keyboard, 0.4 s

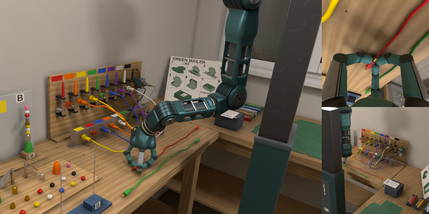R -19 555 913, -4 100 -7, 87 0 -50, 9, tips 0 -17 136, 9 5 135, -10 6 136. Base. Camera 1403, 3 32 95, 99 -10 0

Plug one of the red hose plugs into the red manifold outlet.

> a9 r22 w3 e2 x9
